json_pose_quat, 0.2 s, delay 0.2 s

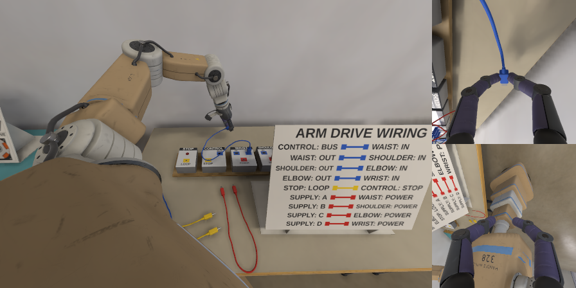R 316 -298 1094, -20 36 -91, -57 -80 -19, 28, tips 0 -23 146, 0 22 146. L 497 471 904, 34 2 -94, 21 97 10, 9, tips 0 13 145, 0 -12 146. Base. Head 50 44. Camera 77 64 1340, 46 56 -69, 77 -64 0
{"right": {"position": [0.316, -0.298, 1.094], "rotation": [0.146, -0.937, 0.280, 0.152], "gripper": 0.028, "thumb": [0.000, -0.023, 0.146], "index": [0.000, 0.022, 0.146]}, "left": {"position": [0.497, 0.471, 0.904], "rotation": [0.169, 0.111, 0.979, 0.031], "gripper": 0.009, "thumb": [0.000, 0.013, 0.145], "index": [0.000, -0.012, 0.146]}, "base": [0.000, 0.000, 0.000], "head": [0.874, 0.759]}

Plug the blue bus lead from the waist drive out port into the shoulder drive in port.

{"right": {"position": [0.315, -0.298, 1.094]}, "left": {"position": [0.542, 0.421, 0.891], "rotation": [0.159, 0.334, 0.928, -0.041], "gripper": 0.000, "thumb": [0.000, -0.002, 0.139], "index": [0.000, 0.011, 0.135]}, "head": [0.871, 0.760]}
